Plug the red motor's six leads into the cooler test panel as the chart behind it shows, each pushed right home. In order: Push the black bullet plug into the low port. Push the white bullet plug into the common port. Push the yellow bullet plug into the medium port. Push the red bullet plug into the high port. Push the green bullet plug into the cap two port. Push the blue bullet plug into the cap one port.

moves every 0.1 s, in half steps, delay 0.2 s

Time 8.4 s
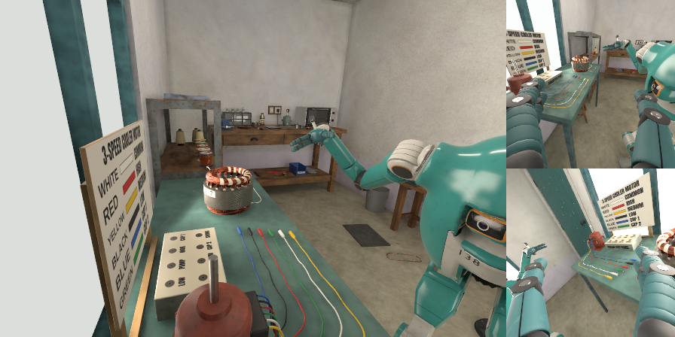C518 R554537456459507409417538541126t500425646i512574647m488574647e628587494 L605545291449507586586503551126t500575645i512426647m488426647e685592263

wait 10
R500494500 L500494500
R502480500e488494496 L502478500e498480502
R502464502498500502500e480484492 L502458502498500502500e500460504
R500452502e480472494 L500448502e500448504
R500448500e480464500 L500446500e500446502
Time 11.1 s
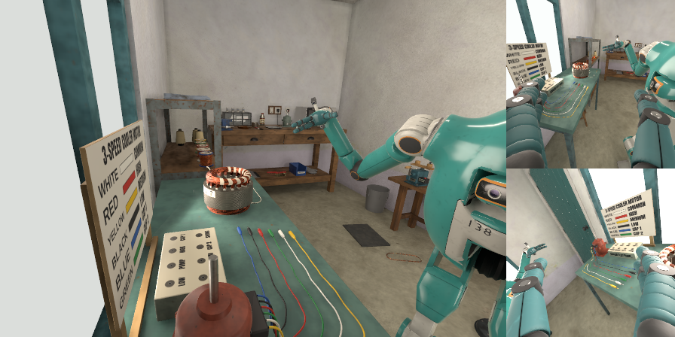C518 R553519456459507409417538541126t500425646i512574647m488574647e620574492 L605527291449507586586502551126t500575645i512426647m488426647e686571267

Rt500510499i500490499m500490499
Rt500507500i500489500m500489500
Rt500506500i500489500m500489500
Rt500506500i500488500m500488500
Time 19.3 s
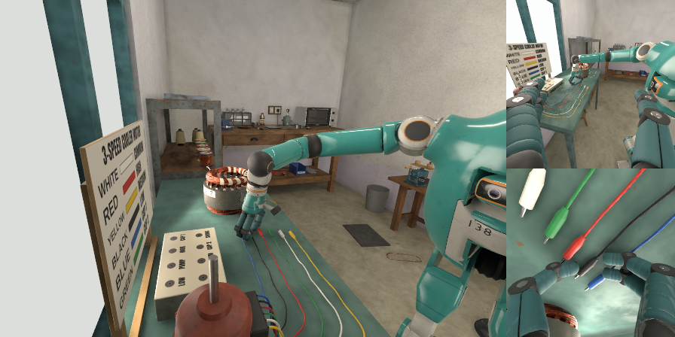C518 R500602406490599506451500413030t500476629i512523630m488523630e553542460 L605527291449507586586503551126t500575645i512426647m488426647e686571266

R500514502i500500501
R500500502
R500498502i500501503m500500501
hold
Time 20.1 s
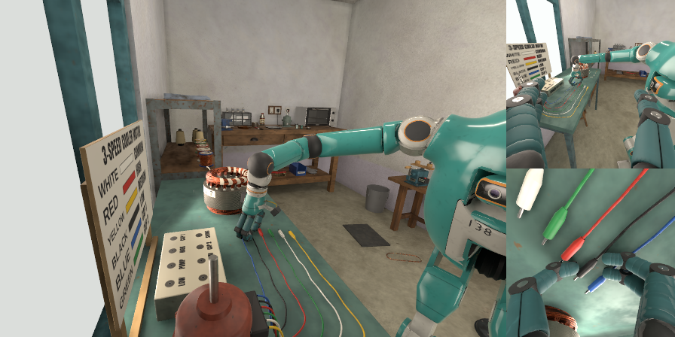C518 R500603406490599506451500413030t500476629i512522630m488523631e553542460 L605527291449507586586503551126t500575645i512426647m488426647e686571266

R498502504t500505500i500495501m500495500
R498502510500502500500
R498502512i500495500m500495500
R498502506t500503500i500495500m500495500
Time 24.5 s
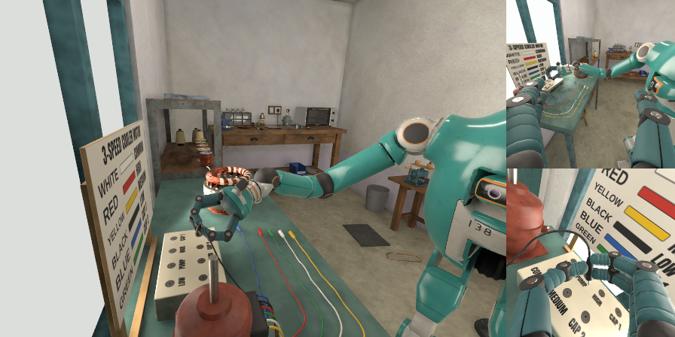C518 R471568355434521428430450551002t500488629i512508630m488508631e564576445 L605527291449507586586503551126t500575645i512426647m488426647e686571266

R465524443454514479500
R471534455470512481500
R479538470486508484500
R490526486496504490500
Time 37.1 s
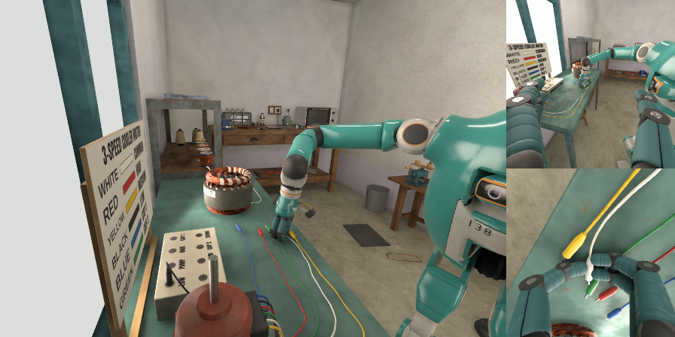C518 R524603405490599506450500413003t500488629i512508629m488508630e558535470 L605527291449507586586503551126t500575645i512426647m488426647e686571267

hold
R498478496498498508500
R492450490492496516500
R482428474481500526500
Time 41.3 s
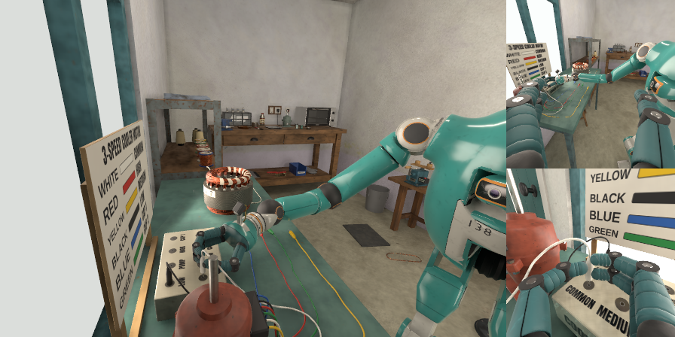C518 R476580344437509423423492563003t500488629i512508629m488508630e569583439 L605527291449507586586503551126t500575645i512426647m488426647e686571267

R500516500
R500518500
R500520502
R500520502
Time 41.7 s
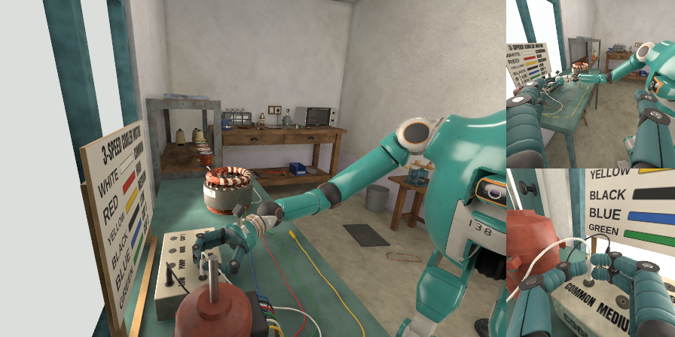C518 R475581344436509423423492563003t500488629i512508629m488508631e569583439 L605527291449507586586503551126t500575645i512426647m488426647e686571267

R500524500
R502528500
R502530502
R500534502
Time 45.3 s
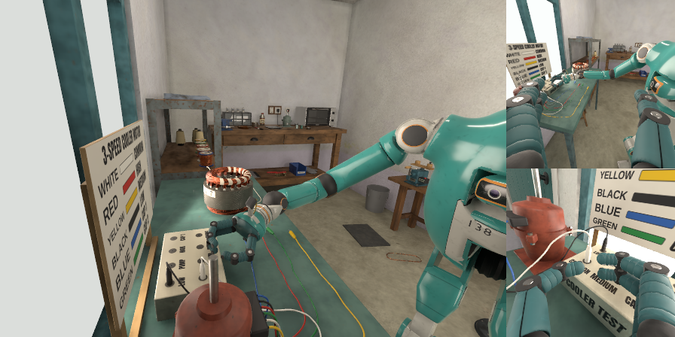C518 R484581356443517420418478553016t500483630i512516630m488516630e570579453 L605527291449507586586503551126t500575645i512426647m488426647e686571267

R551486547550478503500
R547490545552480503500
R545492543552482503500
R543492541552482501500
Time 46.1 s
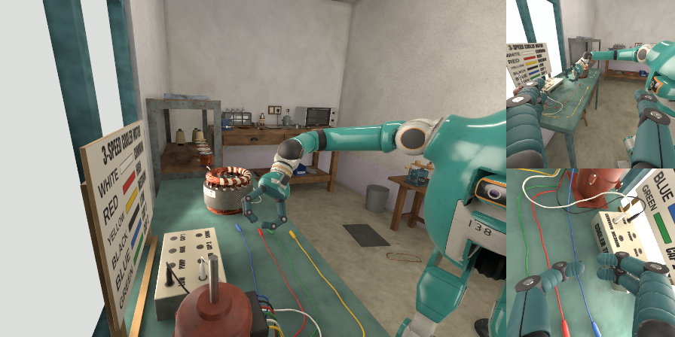C518 R506577378462572442413452498016t500483630i512516630m488516630e564539478 L605527291449507586586503551126t500575645i512426647m488426647e686571267

R553510547554490493500
R559516553554492489500
R563526557552496483500
R563540557548500477500
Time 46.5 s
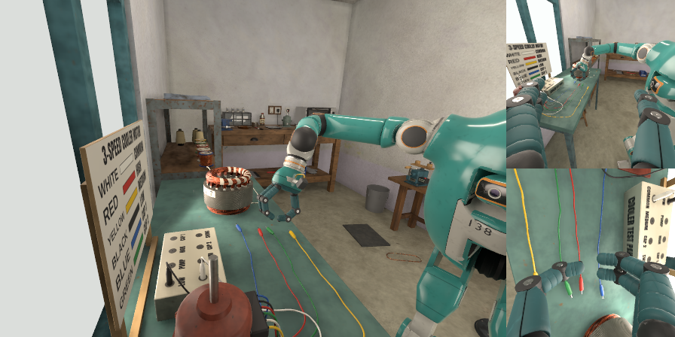C518 R517580389468591473412461472016t500483630i512516630m488516630e562524476 L605527291449507586586503551126t500575645i512426647m488426647e686571267

R559562551541506469500
R547572539531512467500
R524568522517516474500
R508552508508514482500
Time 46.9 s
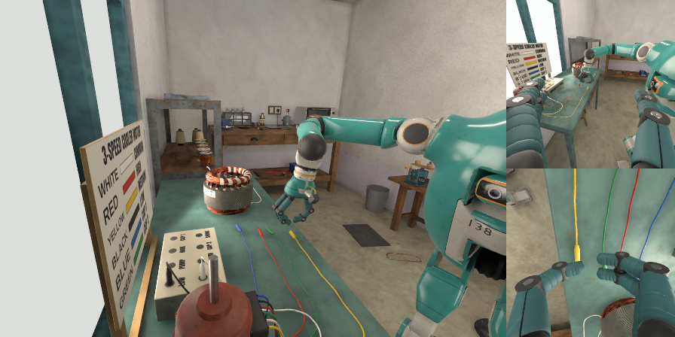C518 R531591402486599505407489465016t500483630i512516630m488516630e559526472 L605527291449507586586503551126t500575645i512426647m488426647e686571267

R504526502
R502506500
R500500500500500500500
hold
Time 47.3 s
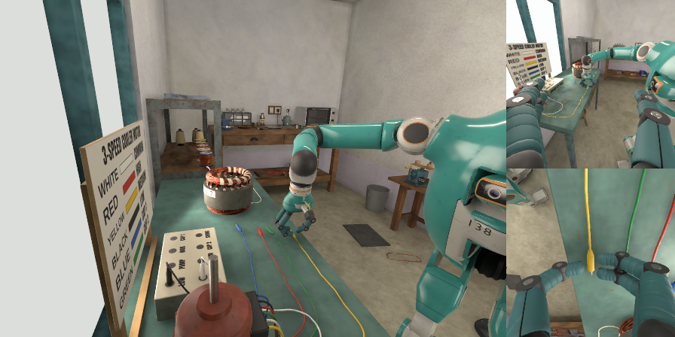C518 R533599404497599512404501472016t500483630i512516630m488516630e557534468 L605527291449507586586503551126t500575645i512426647m488426647e686571267

hold
R500502498
R500504498
R500506498
R500508500498502502500
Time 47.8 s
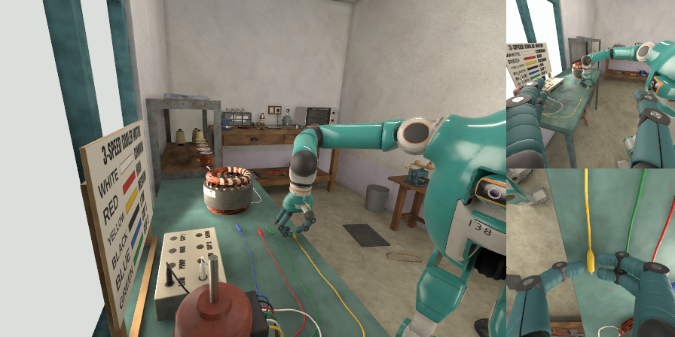C518 R533600404497599512404501472016t500483630i512516630m488516630e557535468 L605527291449507586586503551126t500575645i512426647m488426647e686571267

R500510500
R500512500500500500500
R500512500
R500510500
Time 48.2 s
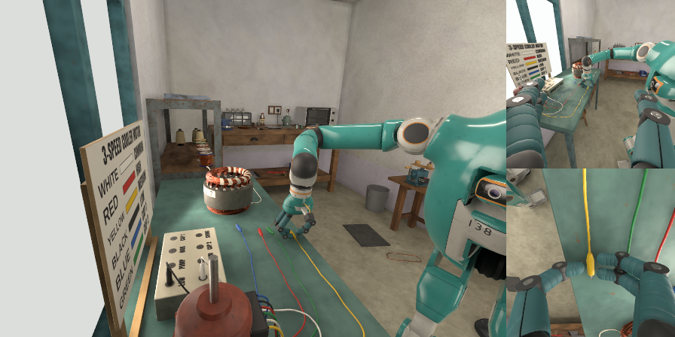C518 R533601404497599511404500473016t500483630i512516630m488516630e557535469 L605527291449507586586503551126t500575645i512426647m488426647e686571267

R500510500
R500512500
R500500500
Ri500501502
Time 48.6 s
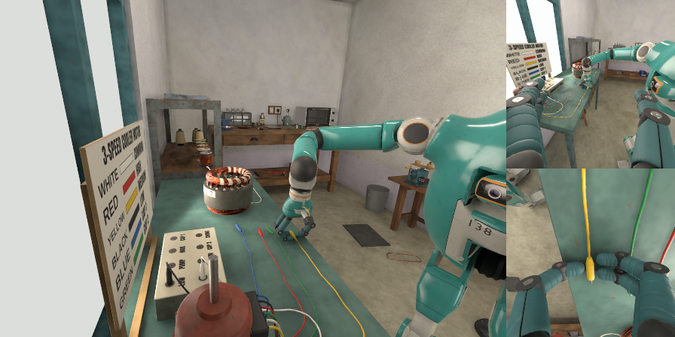C518 R533604404497599511404500473015t500483629i512515629m488516630e557537468 L605527291449507586586503551126t500575645i512426647m488426647e686571267

hold
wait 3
Rt500502499i500499501m500499500
R500500502t500505500i500496501m500495501
R502500502502500500500
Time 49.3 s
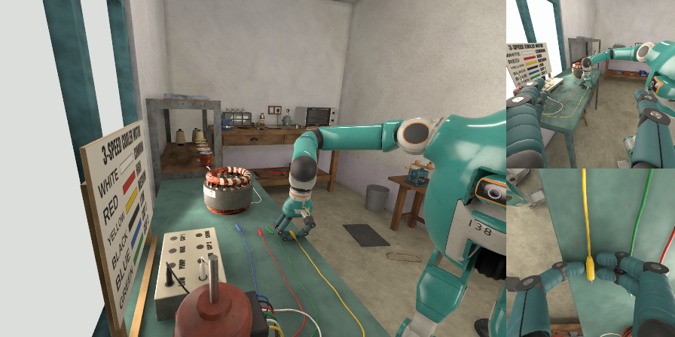C518 R533603404497599511404500473015t500483630i512515630m488516630e557537468 L605527291449507586586503551126t500575645i512426647m488426647e686571267

R502502502t500504500i500495500m500495500
Rt500504500i500495500m500494500
Rt500499500i500495500m500499500
Rt500502498i500498499m500497498
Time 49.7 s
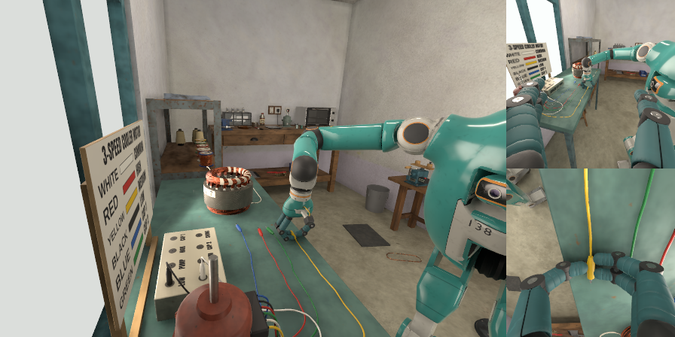C518 R533603404497599512404500473006t500488630i512511630m488511631e557537468 L605527291449507586586503551126t500575645i512426647m488426647e686571267

Rt500508494i500494496m500493495
Rt500514490i500491494m500489493
hold
Rt500514491i500489494m500488493
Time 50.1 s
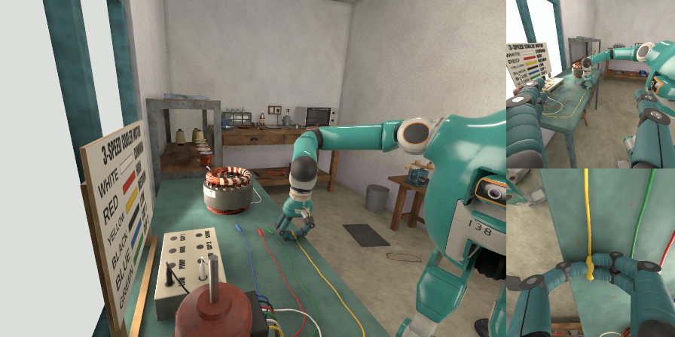C518 R533603404497599512404500473004t500488629i512509630m488510630e557537468 L605527291449507586586503551126t500575645i512426647m488426647e686571267

Rm500487493
hold
hold
R498484498498496506500
R494458494494492514500
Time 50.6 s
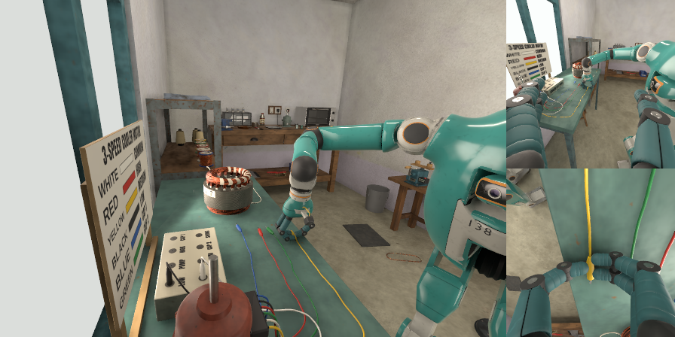C518 R533603404497599512404500473003t500489629i512509630m488510630e557537468 L605527291449507586586503551126t500575645i512426647m488426647e686571267

R480436486485492526500
R466424477475496536500
R453424467467500539500
R445432459461504537500
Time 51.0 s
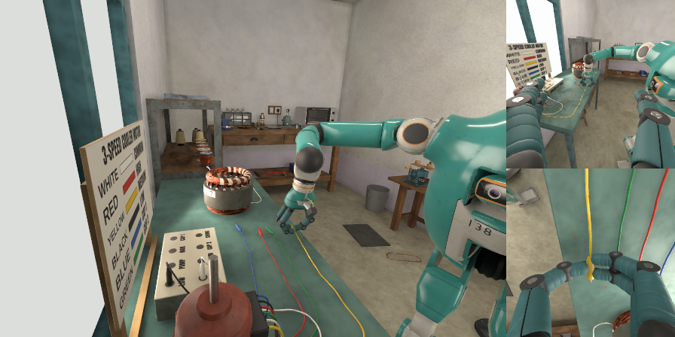C518 R531595402485599506406488469003t500489629i512509630m488509630e558530471 L605527291449507586586503551126t500575645i512426647m488426647e686571267

R439442457457508531500
R437452455452510525500
R435462455450510521500
R433470455448510515500
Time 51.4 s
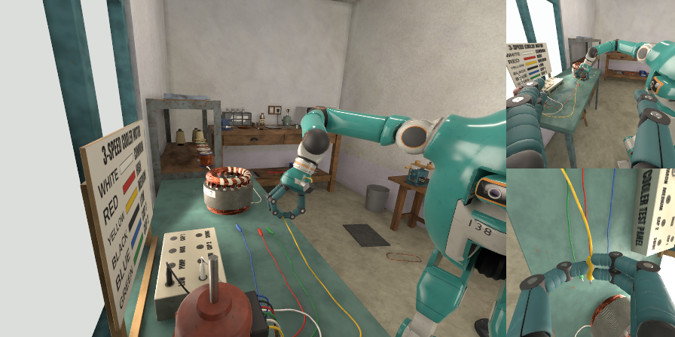C518 R517578392457587476414453483003t500489629i512509630m488509630e564516477 L605527291449507586586503551126t500575645i512426647m488426647e686571267

R435478457446510509500
R439484459446510507500
R443490461446512503500
R445492461446512499500
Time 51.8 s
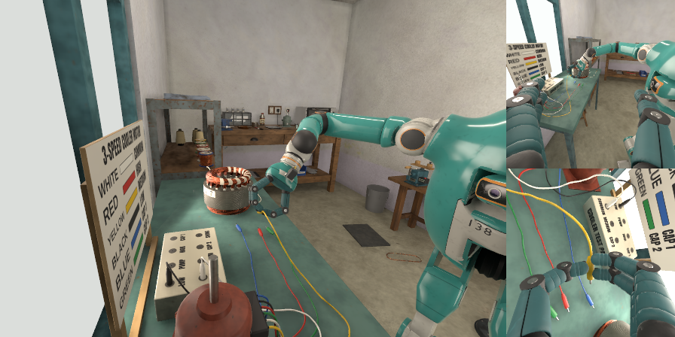C518 R504572382448570451418444507003t500489629i512509630m488509630e565525479 L605527291449507586586503551126t500575645i512426647m488426647e686571267

R447498463446510497500
R449502461446510497500
R449506461448512495500
R449508459448512493500
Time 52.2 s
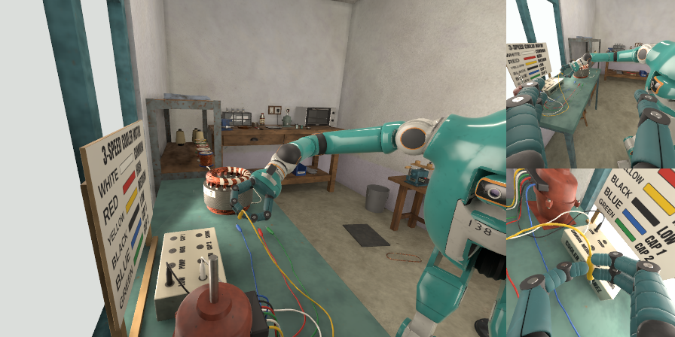C518 R491569372443543430419456539003t500489629i512509630m488509630e565551474 L605527291449507586586503551126t500575645i512426647m488426647e686571267

R447516455446512493500
R443524453448514491500
R453534459462512489500
R469540469478510488500
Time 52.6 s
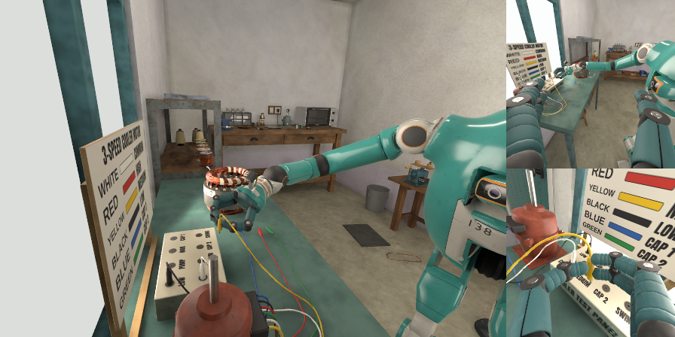C518 R480570364439519423421477557003t500489629i512509630m488509630e566565464 L605527291449507586586503551126t500575645i512426647m488426647e686571267

R486532482490506492500
R496514494496502498500
hold
hold
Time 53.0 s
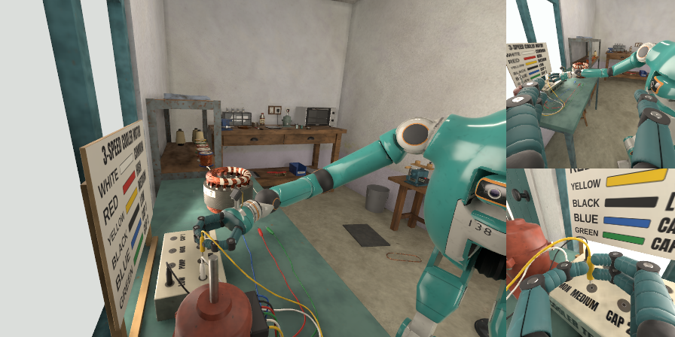C518 R473577356434509425425496565003t500489629i512509630m488509630e566574452 L605527291449507586586503551126t500575645i512426647m488426647e686571267

hold
hold
hold
R498502500
R498506502500500498500
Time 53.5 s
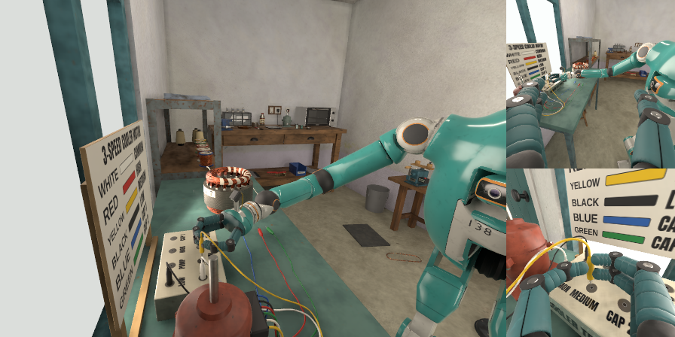C518 R473577356434509425425496566003t500489629i512509630m488509630e566574452 L605527291449507586586503551126t500575645i512426647m488426647e686571267

R496508502498500498500
R498510502
R498510502
R500512500
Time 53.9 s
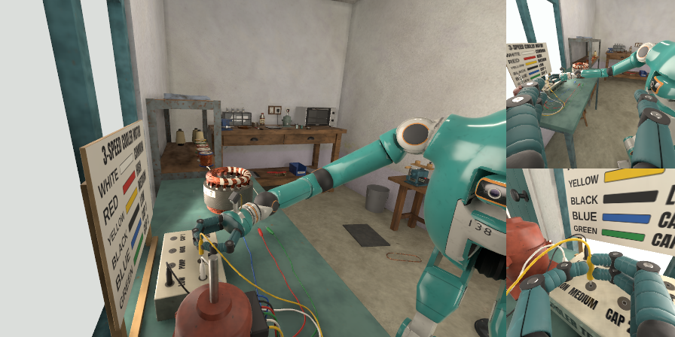C518 R472579357434509425425497566003t500489629i512509630m488509630e565573452 L605527291449507586586503551126t500575645i512426647m488426647e686571267

R500510500
R500512500
R500514502
R500516502502502498500
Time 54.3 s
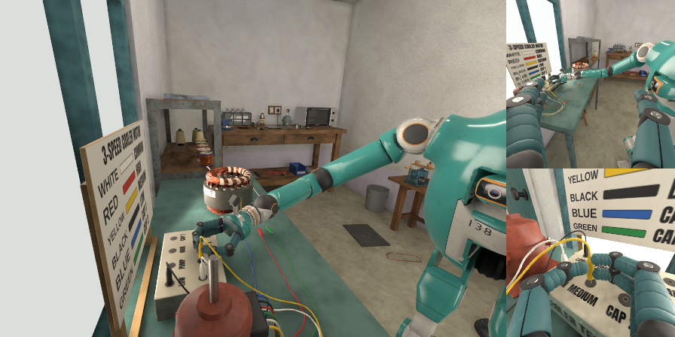C518 R472581357434508425425497566003t500489629i512509630m488509631e565572452 L605527291449507586586503551126t500575645i512426647m488426647e686571267

R500520502
R500522502502500498500
R500522502
R502526502
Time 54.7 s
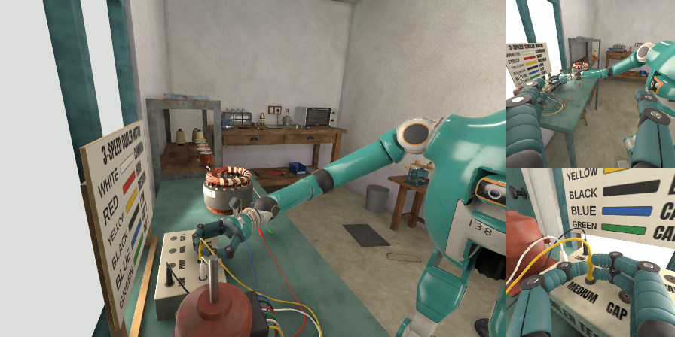C518 R472582357434508425425497566003t500489629i512509630m488509631e565574452 L605527291449507586586503551126t500575645i512426647m488426647e686571267

R502528502
R502532502
R502536502504500496500
R500534502
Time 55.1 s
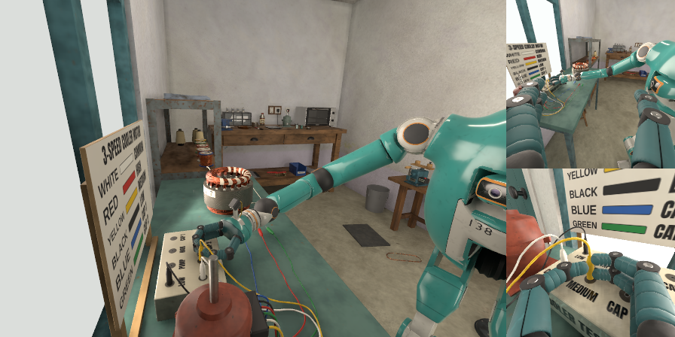C518 R472584357434508425425497566003t500489629i512509630m488509631e565573452 L605527291449507586586503551126t500575645i512426647m488426647e686571267

R502538502
R496504500500500500500
R500502502502500498500
R500504502
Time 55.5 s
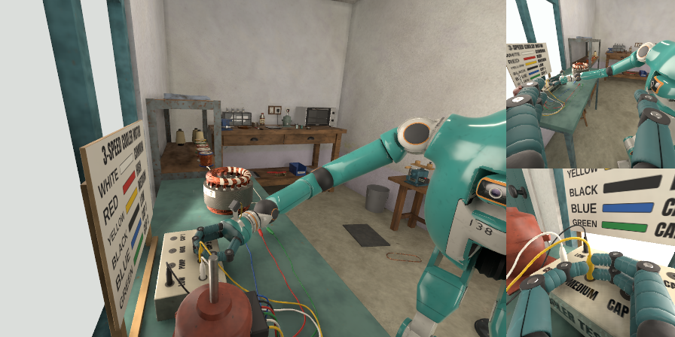C518 R472584356434507425425497566003t500489629i512509630m488509631e564572452 L606527291449507586586503551126t500575645i512426647m488426647e686571267

R500504500500500498500 L500498500
hold
hold
R502508502502500498500
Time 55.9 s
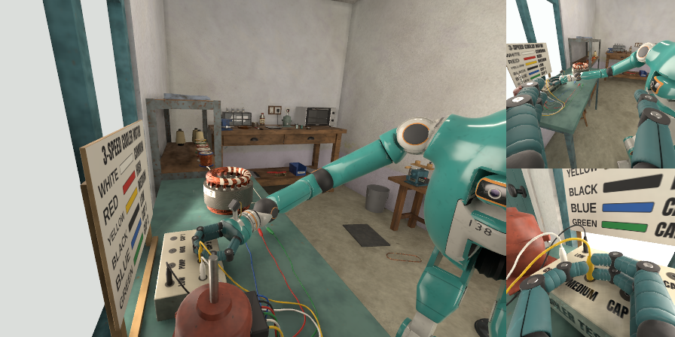C518 R472584356434508425425498566003t500489629i512509630m488509631e565573452 L605527291449507586586503551126t500575645i512426647m488426647e686571267

R502510502
hold
hold
R500500500500500500500
hold
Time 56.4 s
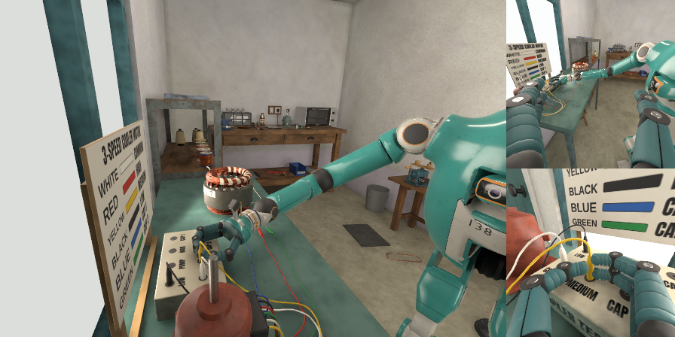C518 R472584356434509425425497566003t500489629i512509630m488509631e565573452 L605527291449507586586503551126t500575645i512426647m488426647e686571267

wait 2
Rm500488493
Rt500508495i500495497m500494496
Rt500499499i500503500m500503499
Rt500494501i500507501m500507500
Rt500494501i500508500m500507500
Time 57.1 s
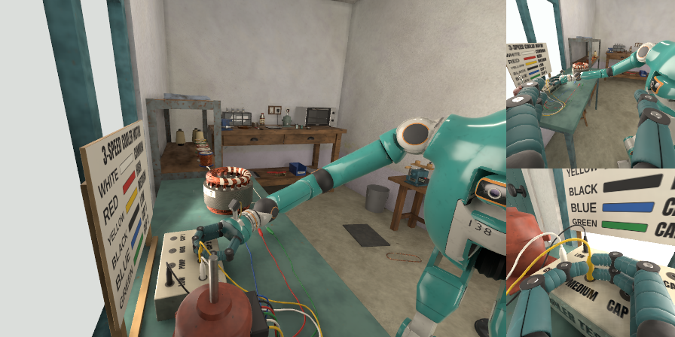C518 R472584356434509425425497566003t500489629i512509630m488509631e565573452 L605527291449507586586503551126t500575645i512426647m488426647e686571267

Rt500494501
Rt500498500i500502500m500502500
hold
R504500508502498500500
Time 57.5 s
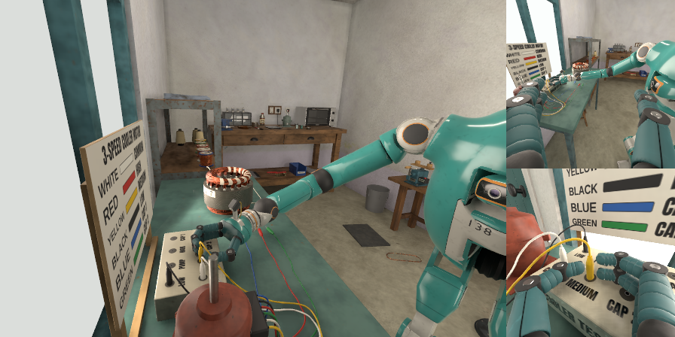C518 R472584356434509425425497566016t500483630i512516630m488516630e565573452 L605527291449507586586503551126t500575645i512426647m488426647e686571267

R519498528508496504500
R531494545518492510500
R533488547532486513500
R531482541544484515500
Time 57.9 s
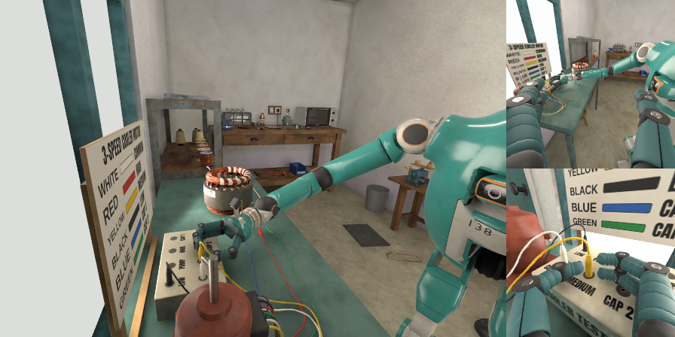C518 R474583359435510425424495565017t500482630i512516630m488516630e566572455 L605527291449507586586503551126t500575645i512426647m488426647e686571267

R529484537548482517500
R527486533548482517500
R525486532548482515500
R525488530548482515500
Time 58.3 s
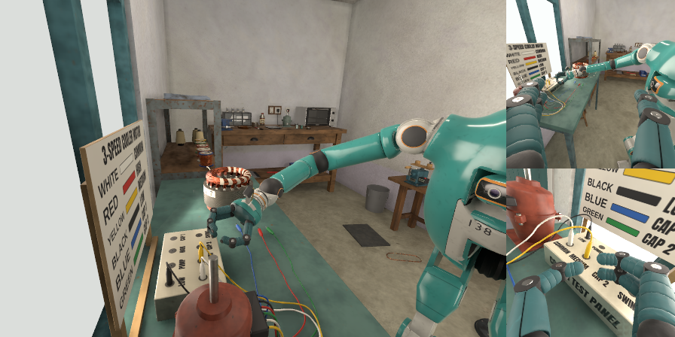C518 R481580370442528423420464547017t500482630i512516630m488516630e563551472 L605527291449507586586503551126t500575645i512426647m488426647e686571267

R523488528548482515500
R523492528548482513500
R523492528548480513500
R523494528548480513500
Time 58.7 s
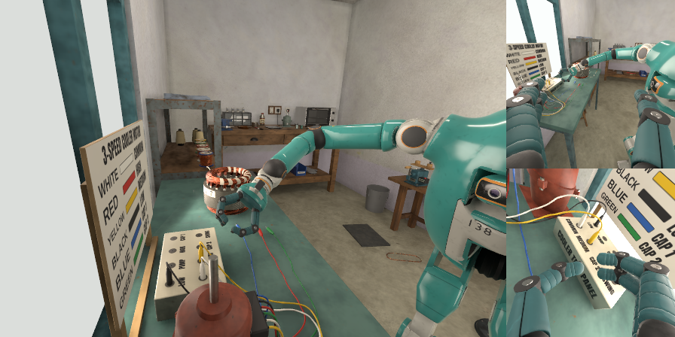C518 R486579376447546429421443523017t500482630i512516630m488516630e561534475 L605527291449507586586503551126t500575645i512426647m488426647e686571267

R523496528550480511500
R523498528550480509500
R523498530548478507500
R525500532548478505500
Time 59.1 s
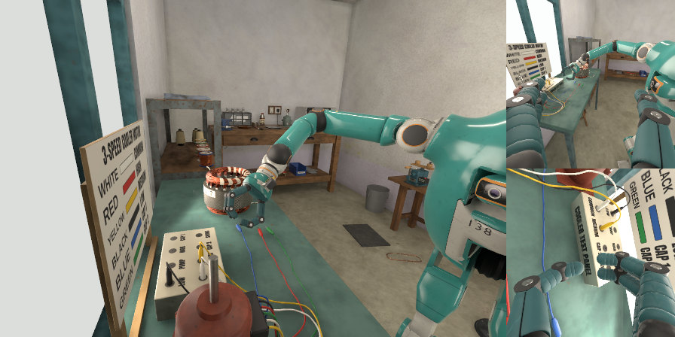C518 R491578383450565443427433487017t500482630i512516630m488516630e561518475 L605527291449507586586503551126t500575645i512426647m488426647e686571267

R525504534548478503500
R527508535548478501500
R527512537548478497500
R529518539548478491500
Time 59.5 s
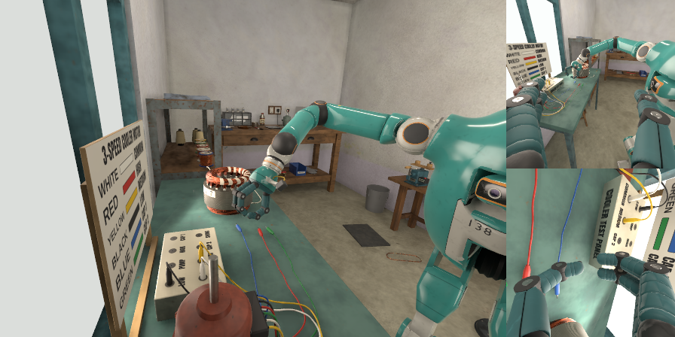C518 R497579390454581462435441452017t500482630i512516630m488516630e561513474 L605527291449507586586503551126t500575645i512426647m488426647e686571267

R529528541546476483500
R529540541544478477500
R525558540537484469500
R519570532529490465500
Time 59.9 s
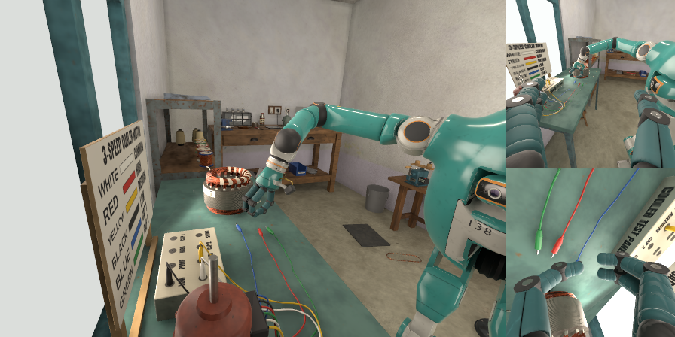C518 R503583400464592487444467424017t500482630i512516630m488516630e560515472 L605527291449507586586503551126t500575645i512426647m488426647e686571267

R508566518517500470500
R502550506508506482500
R502524500502504492500
R502506500
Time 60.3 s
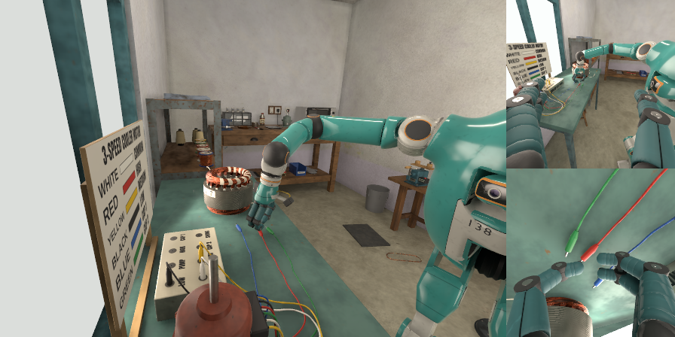C518 R507597407487599506447498415017t500482630i512516630m488516630e555526466 L605528291449507586586503551126t500575645i512426647m488426647e686571267

hold
hold
R498500500500522502500
R498498498500544502500
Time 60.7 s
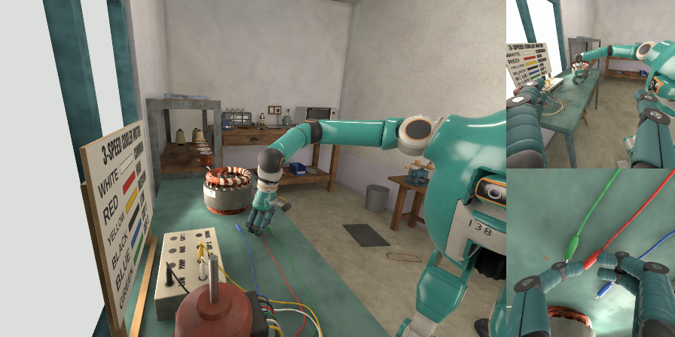C518 R508600407491599507445501416017t500482630i512516630m488516630e554529465 L605527291449507586586503551126t500575645i512426647m488426647e686571267

R500498498500550500500
R500498498500552500500
R500498498500552500500e494502488
R500498498500550502500
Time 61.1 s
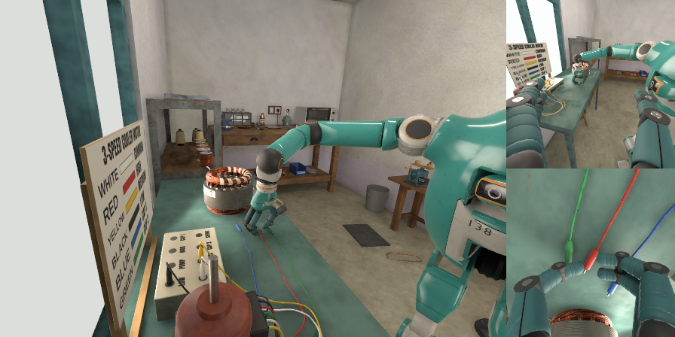C518 R508600407493599510419500441017t500482630i512516630m488516630e553531463 L605527291449507586586503551126t500575645i512426647m488426647e686571267

R500500498500550502500
R500500498500550500500
R500498498500552500500
R500498498502552500500
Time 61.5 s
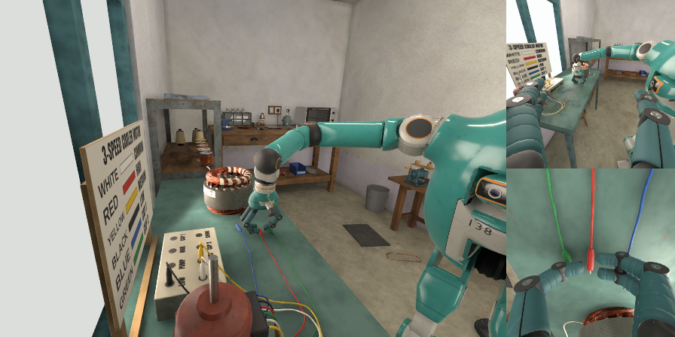C518 R508600407496599511404500472017t500482630i512516630m488516630e552531461 L605528291449507586586503551126t500575645i512426647m488426647e686571267

R500498498500550500500
R500498498500546500500
R500500500500530500500
hold
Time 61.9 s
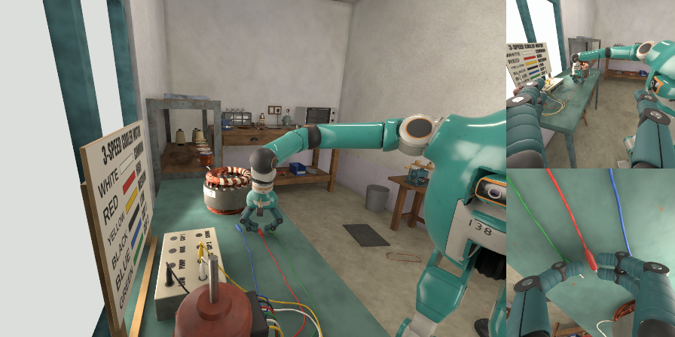C518 R508599406501599512401500511017t500482630i512516630m488516630e552533459 L605528291449507586586503551126t500575645i512426647m488426647e686571267

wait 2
Rt500496500i500504500m500504500
R500504498500502500500
R500508498500504500500i500504500
R500510498
